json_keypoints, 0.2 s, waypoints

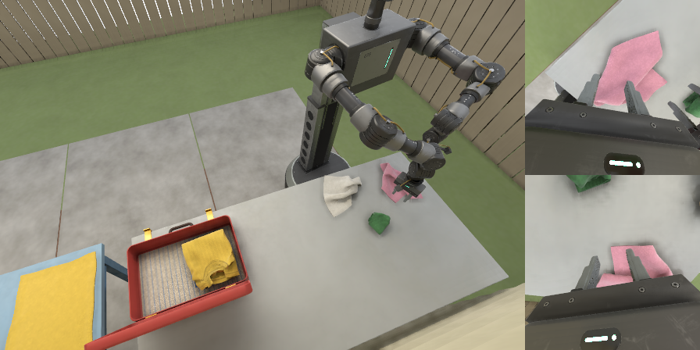R 591 -81 76, 0 0 -100, -96 -26 1, 48. L 506 74 109, 4 0 -100, 55 -83 2, 46. Base. Camera 855 -908 1146, -52 24 -82, 46 89 -3
{"right": {"points": [591.3, -80.9, 196.5, 623.4, -72.1, 76.3, 558.1, -90.0, 76.6]}, "left": {"points": [502.1, 73.9, 229.3, 524.6, 46.4, 110.1, 488.2, 101.1, 108.7]}, "base": [0.0, 0.0, 0.000]}

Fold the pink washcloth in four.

{"right": {"points": [589.7, -73.1, 186.3, 621.8, -65.5, 66.1, 556.4, -80.9, 66.4]}, "left": {"points": [526.3, 79.9, 230.2, 551.6, 55.5, 110.8, 507.0, 103.8, 109.6]}, "base": [0.0, 0.0, 0.001]}
